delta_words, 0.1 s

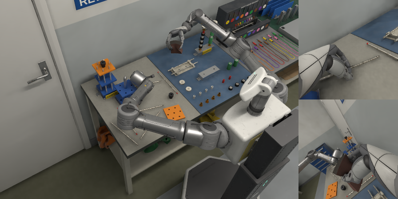R 165 1102 1301, -8 42 -90, -99 5 11, 36, tips 13 20 135, 25 73 136, 7 71 136, -11 78 132. L -19 1358 1224, 28 96 9, 31 0 -95, 0, tips 18 -40 123, 20 -59 124, 7 -48 68, -11 -46 60. Base. Camera 1362, 1 78 63, 100 -1 0

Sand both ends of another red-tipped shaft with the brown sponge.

R right 0 close 15t501508500i500497499m500496499r500498500 L down 1 tipaway 0 open 3t499506500i499493500m500500502r500501502 B500500500
